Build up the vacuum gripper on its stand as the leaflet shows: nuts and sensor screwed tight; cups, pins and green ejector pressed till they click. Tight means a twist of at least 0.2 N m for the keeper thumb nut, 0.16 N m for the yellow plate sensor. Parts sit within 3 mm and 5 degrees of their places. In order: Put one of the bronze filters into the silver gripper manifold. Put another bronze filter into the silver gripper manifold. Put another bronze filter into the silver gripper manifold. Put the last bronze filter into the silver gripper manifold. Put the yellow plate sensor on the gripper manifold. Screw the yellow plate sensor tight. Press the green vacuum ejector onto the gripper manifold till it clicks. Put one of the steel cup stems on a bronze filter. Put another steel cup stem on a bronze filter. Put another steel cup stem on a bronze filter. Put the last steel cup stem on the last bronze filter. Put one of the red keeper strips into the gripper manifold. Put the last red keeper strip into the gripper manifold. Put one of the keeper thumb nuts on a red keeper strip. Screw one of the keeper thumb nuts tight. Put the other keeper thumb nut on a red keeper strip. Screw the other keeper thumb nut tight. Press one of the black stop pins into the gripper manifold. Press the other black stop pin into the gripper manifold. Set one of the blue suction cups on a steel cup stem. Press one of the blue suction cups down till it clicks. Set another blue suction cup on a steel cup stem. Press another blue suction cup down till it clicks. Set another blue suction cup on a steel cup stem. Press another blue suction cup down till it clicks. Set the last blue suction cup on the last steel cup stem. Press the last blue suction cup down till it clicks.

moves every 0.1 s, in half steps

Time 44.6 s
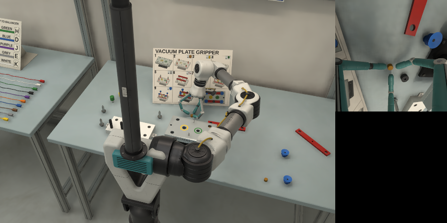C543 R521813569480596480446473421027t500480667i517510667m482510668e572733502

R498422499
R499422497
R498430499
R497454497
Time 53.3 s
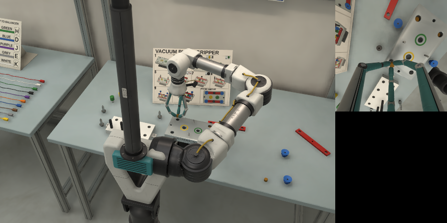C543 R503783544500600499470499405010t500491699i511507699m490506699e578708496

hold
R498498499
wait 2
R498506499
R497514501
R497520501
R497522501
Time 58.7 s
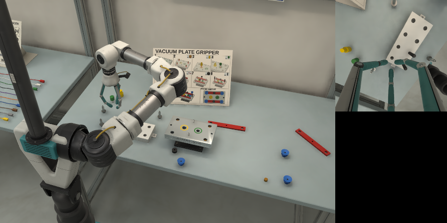C543 R425782562500600499466500406024t500482699i515509699m484509699e498708510

hold
hold
hold
hold
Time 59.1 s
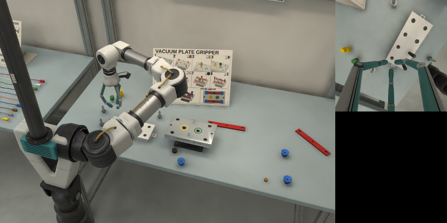C543 R426782562500600500466499406024t500482699i515509699m484509699e498708510

hold
R517494486t500497500i503501500m498501500 B500500500
R543490471
R580484452
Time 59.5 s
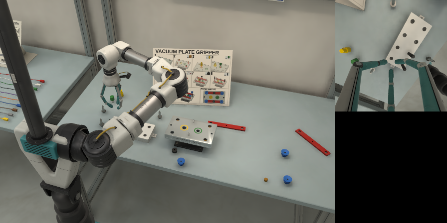C543 R428782560500600499466499406028t500480699i518510699m482510699e500708508

R605482439
R620482431
R628484427
R631486424
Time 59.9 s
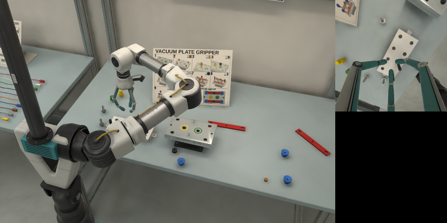C543 R445779551500600500466500406029t500479699i518510699m482510699e513709493

R631486424
R629488423e561514360
R628490425
R628492425
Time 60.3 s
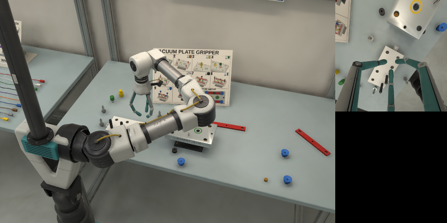C543 R466778540499600500466500406029t500479699i518510699m482510699e523712472

R630492426
R631494424499498497500
R631496424
R631498424
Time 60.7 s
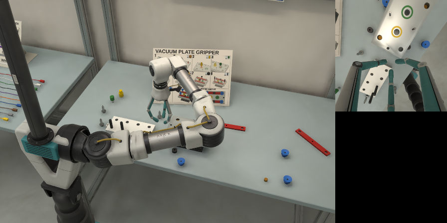C543 R487777528500600500467500406029t500479699i518510699m482510699e528716451

R631498424
R631500424
R631500424
R629502423
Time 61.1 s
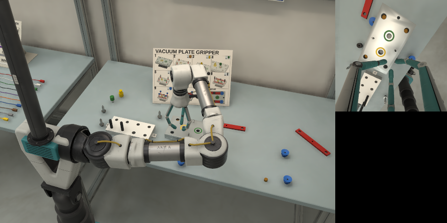C543 R505777518500600500467500405029t500479699i518510699m482510699e529722432

R631504424
R629504423500498500500
R631506424
R631508424
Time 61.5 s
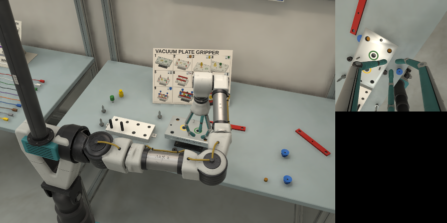C543 R528778505499600500468500405029t500479699i518510699m482510699e526725419

R631510424
R630512426
R629514423
R628516425
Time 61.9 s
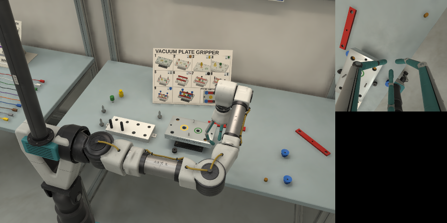C543 R549781494499600500468500405029t500479699i518510699m482510699e524727411

R628518425
R628524425499498496500
R628528425
R626534424
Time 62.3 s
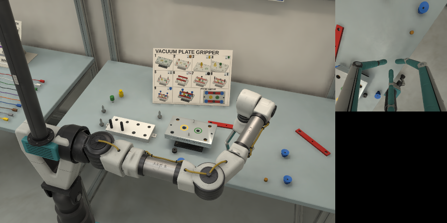C543 R567784484499600500469500405029t500479699i518510699m482510699e523728408

R623540428
R618554430
R608566437
R580574452
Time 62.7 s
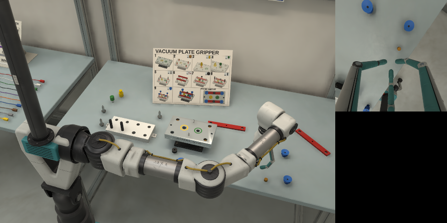C543 R589792472499600500469500405029t500479699i518510699m482510699e524727410

R550570467
R522552484
R507530492501500498500
hold
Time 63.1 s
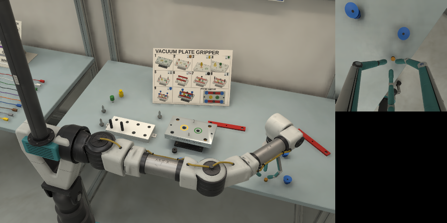C543 R595802469500600500469500405029t500479699i518510699m482510699e525727412

hold
hold
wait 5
R494496498
hold
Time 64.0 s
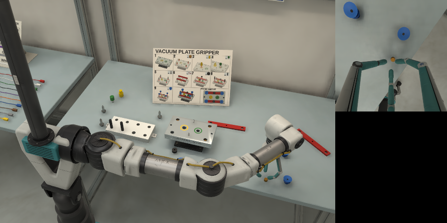C543 R596803469500600500469500405029t500479699i518510699m482510699e524727412

hold
R496496499
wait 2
R506500495500498500500
R515506492
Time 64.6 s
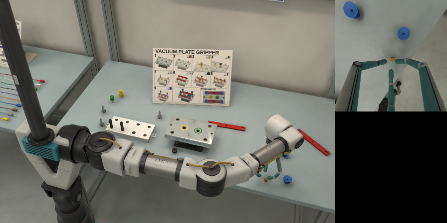C543 R596803469500600500469500405029t500479699i518510699m482510699e524727412

R515526492
R510540495t500502500i498499500m502499500
R501538496500498500500t500504500i496498500m503498500
Rm503498500
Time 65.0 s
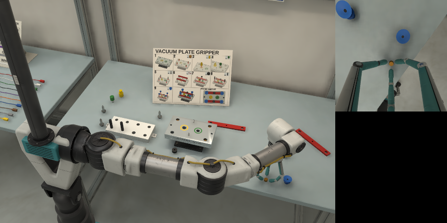C543 R598808468500600500470500405025t500481699i516509699m483510699e525728414

Rt500504500i496498500m503498500
Rt500504500i496498500m503498500
R496496499502502501500t500504500m503498500
Rt500504500i496498500m503498500
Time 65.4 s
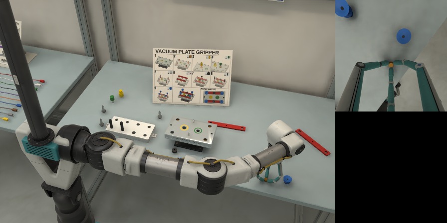C543 R598809468500600500470500404015t500486699i512507699m487507699e525728414

Rt500504500m503498500
Rt500499500i500499500m500501500
Rt500504498i494496497m507497497
Rt500510496i487492494m513493494
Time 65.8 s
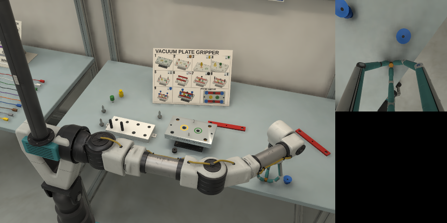C543 R598809468500600500470500405013t500487699i511506699m488507699e525728414

R496494501t500514495i483491493m517490493
R489474503t500512496
R476456509t500507498i487494496m511493497
R448438526i489495496m510495496
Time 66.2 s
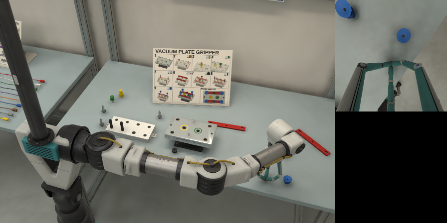C543 R597807468500600500470500405003t500493697i508503698m492504698e525728413

R418428541t500506498i488494495m511495495
R393428552t500508497i487494494m513494494
R381434559
R375440564i487493494
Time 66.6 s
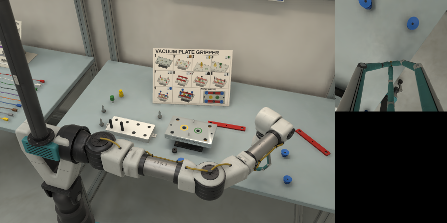C543 R586798474500600501470501405003t500493697i507503698m492503698e523727408

R372444567
R370450566e503504499
R370454566
R370456568
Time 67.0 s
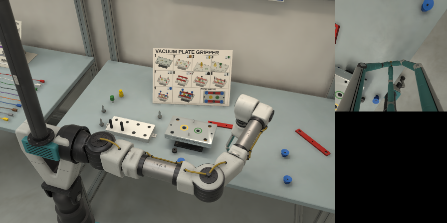C543 R564789486500600500470501405003t500493697i507503698m492503698e522727406

R368458567
R368460567
R366464567
R366466567
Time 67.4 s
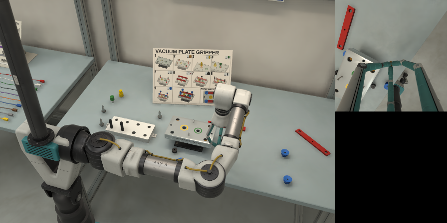C543 R544783496500600500470500405003t500493697i508503698m492503698e524726411

R366468567
R367470569500500500500
R365474569
R365478569
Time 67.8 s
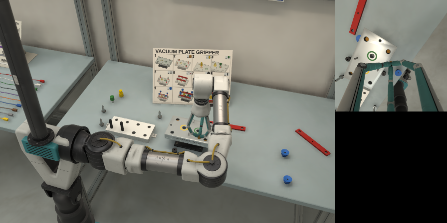C543 R524779507501600500470500405003t500493697i508503698m492503698e527726420

R365482569
R365490569e513486592
R370502566e509486591
R396518551e504488573
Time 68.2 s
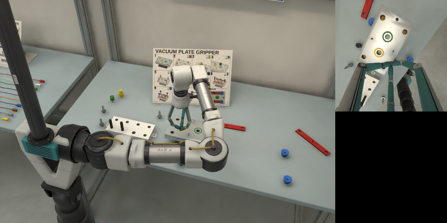C543 R504777518501600500470500405003t500493697i508503698m492503698e529724435

R426534535
R459532518
R479520508
hold
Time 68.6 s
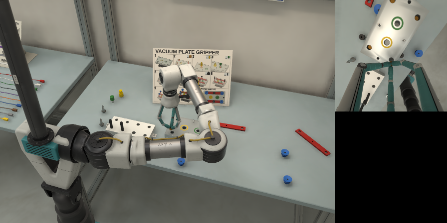C543 R495782522500600500470500405003t500493697i508503698m492503698e529724442

hold
R496500499
hold
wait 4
R501500498
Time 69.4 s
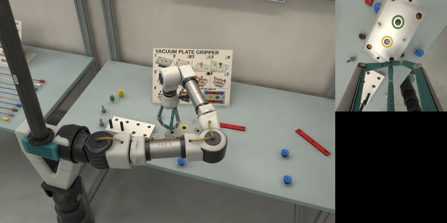C543 R494782523500600500470500405003t500493697i508503698m492503698e529724442

R503504499498500499500
R507508498496500499500
R507510498
R504510499497500497500
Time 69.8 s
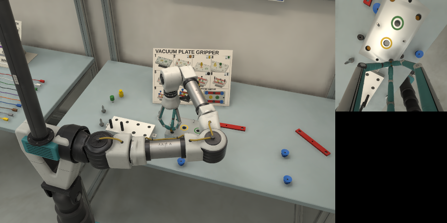C543 R496784522500600499470499405003t500493697i508503698m492503698e529724443

R503510499
R501512498
R498516499
R498518499
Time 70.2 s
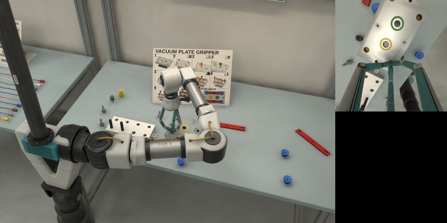C543 R496786522501600498470499405003t500493697i508503698m492503698e529725443

R496518499
hold
Ri487494494m513494495
R498500499500498500500t500503499i492496497m508497497
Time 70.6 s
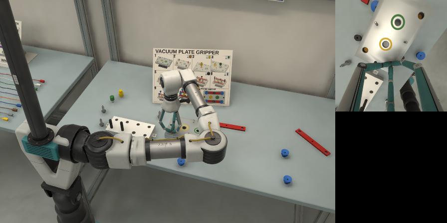C543 R496789522501600498470499405003t500493697i507503698m492503698e529725443

Rt500495501i501502500m499502500
R498496499t500490502i508506501m493505501
R496494499500500500500t500489502i509507502m492506502
Rt500494501i507504501
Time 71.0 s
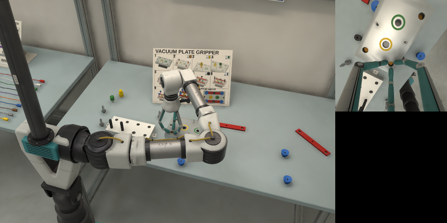C543 R496789522501600498470498404019t500483699i514508699m486508699e529725443

R496494499
R498494499500498500500
R498496499
hold
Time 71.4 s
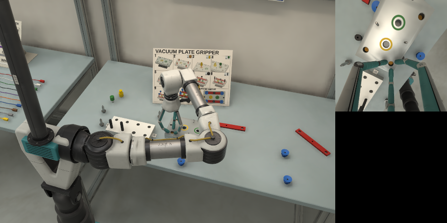C543 R496788522501600498471498404024t500482699i516509699m484509699e529725443

hold
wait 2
R486486512500494500500
R472474529500486500500t500497500i503502500m497502500
R450472558500472500500t500491500i508504500m492504500
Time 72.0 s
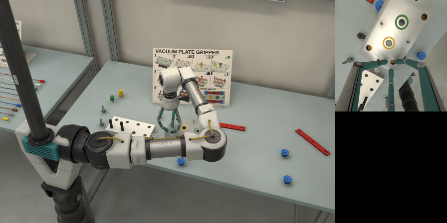C543 R494786525501600498475498403028t500480699i518510699m482510699e529725445

R431476581500462500500m493504500
R417484598500454500500
R410490606500450500500e473488632
R409494610501448503500e465488632
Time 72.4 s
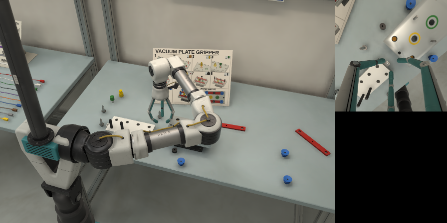C543 R484784537501600498495498400041t500473699i524513699m477513700e527723463

R409496610501448503500
R409498610501446503500
R409498610502446501500
R407500609502446501500
